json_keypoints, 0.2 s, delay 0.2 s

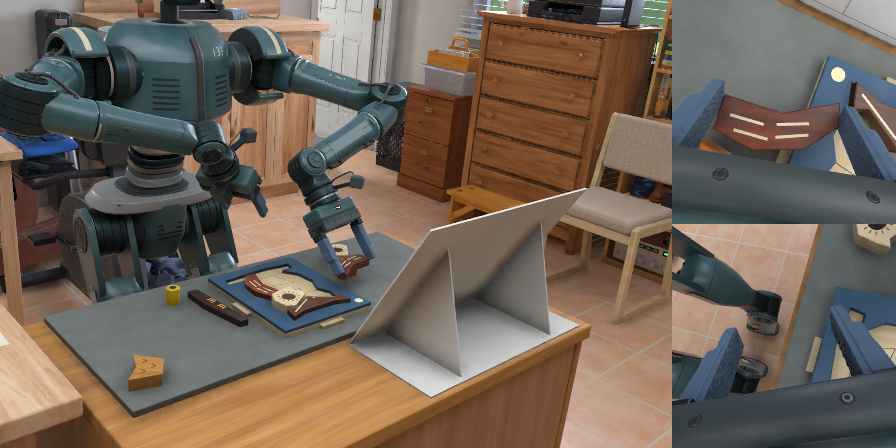R 315 5 149, -29 58 -76, 90 44 0, 73. L 512 130 74, 62 13 -78, 20 -98 -1, 95. Base. Camera 1456 -781 633, -69 63 -35, 65 76 7
{"right": {"points": [349.3, -64.9, 239.7, 273.3, -15.2, 148.5, 356.9, 25.8, 148.6]}, "left": {"points": [438.2, 115.2, 167.6, 523.3, 74.3, 73.9, 500.8, 186.7, 74.5]}, "base": [0.0, 0.0, 0.000]}

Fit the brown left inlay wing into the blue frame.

{"right": {"points": [349.4, -64.8, 239.8, 273.3, -15.1, 148.6, 356.9, 25.9, 148.7]}, "left": {"points": [425.8, 122.9, 167.5, 494.9, 62.9, 73.9, 506.8, 166.8, 74.5]}, "base": [-0.1, 0.0, 0.000]}
